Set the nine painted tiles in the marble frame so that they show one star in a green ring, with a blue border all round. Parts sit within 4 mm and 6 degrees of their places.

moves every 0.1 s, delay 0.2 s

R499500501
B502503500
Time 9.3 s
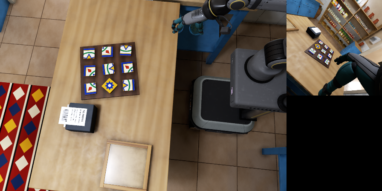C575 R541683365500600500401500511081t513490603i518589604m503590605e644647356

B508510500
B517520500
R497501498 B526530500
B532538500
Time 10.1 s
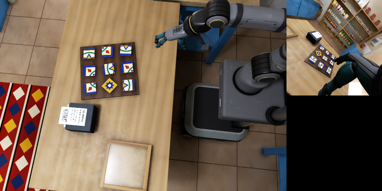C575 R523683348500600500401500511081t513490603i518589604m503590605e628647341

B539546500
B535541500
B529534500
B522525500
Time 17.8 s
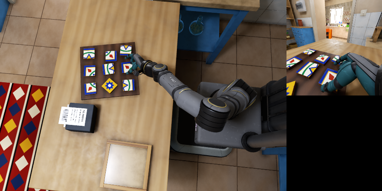C575 R480748359432573493489500599045t513500605i513579606m505537563e552669285

R500510500t500506500i500493500
Rt500510500i500489500
Rt500509500i500490500
Rt500498500i500501500
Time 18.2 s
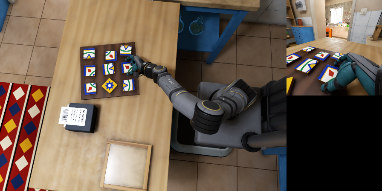C575 R480753359432573493489500599042t513502605i513576606m505537563e549673284

Rt500501500i500498500m500500499
Rt500506500i500493500m500500497
Rt500509500i500490500
Rm500500497
Rt500510499i501490499m500500497
hold
R500501501499499501500m500500497
hold
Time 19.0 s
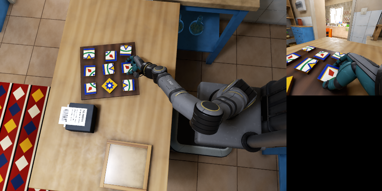C575 R480753359432573493489500599034t513507605i513570606m505537559e549673284

hold
R500500500m500500498
hold
hold
Rm500501498
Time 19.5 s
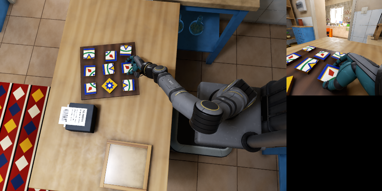C575 R480753359432573492489500599034t513507605i513570605m505537555e549673284

R500499501
R500492500
R499485497500499500500
R498478483500495500500
R496477466500489500500e528480494
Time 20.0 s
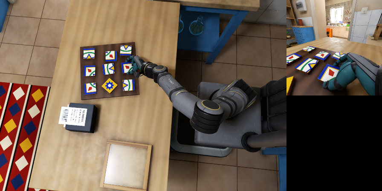C575 R480752359432573492488500599034t512507605i513570605m505538553e549672284

R494480450500484500500
R493485442500482500500
R492489438500481500500
R492492437500480500500e525489494
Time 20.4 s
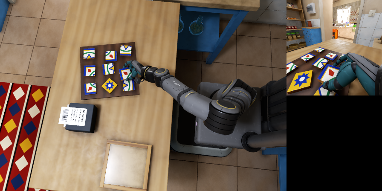C575 R479744346434573483475500597034t512507605i513570605m505538553e558665283

R492494437499480500500t502510500e521491495
R492495437499480500500e518493497
R491496436499480500500e515494499
R491496436500479500500e512495500
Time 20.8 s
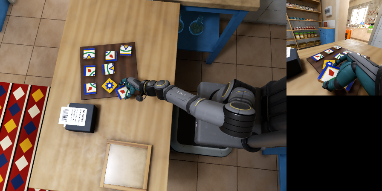C575 R476742322440573467452500588034t513507605i513570605m505538553e568661280

R491497436500479500500e508497501
R491498436500479500500e504498501
R491499436499480500500e501500501
R491499436499480500500e497501500
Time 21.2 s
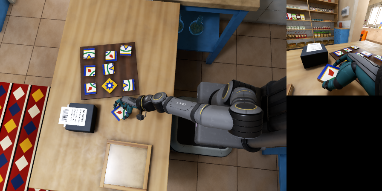C575 R473740298450573453432500573034t514507605i513570605m505538553e572660279

R491500436499480500500e494503499
R491501437500480500500e491504498
R491502436500480500500e488507497
R491503437499480500500e486509496
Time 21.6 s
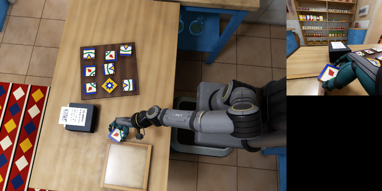C575 R470741274463573442416500554034t514507605i513570605m505538553e572660279

R491504437499480500500e484513494
R492506439499480500500e482515493
R493508446500483500500e483517492
R493509456500486500500e484517491
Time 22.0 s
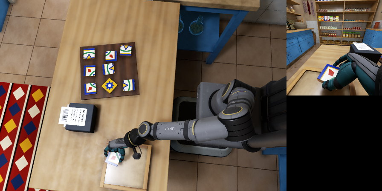C575 R468742251479573435405500531034t514507605i513570605m505538553e567663278

R495509470499490500500
R497508482499494500500
R499506492t499510499
hold
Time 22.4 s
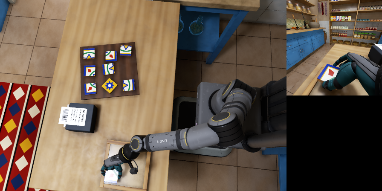C575 R466745235490573432401501515034t514507605i513570605m505538553e562669275

hold
hold
hold
Rt502510500
R499499502
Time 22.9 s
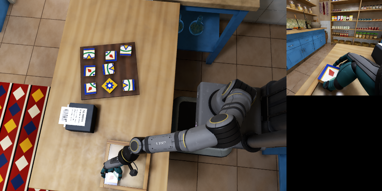C575 R466747233491573432401501514034t512507604i513570605m505538553e561671274

R499499503
hold
hold
hold
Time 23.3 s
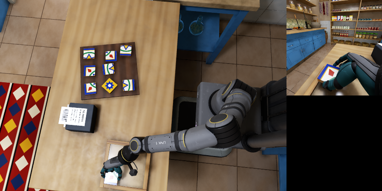C575 R466747234491573432401500514034t513507605i513570605m505538553e561671274

hold
R500501501501499501500
R500503500502499501500
R500504500
R499505500501500500500
R499505501
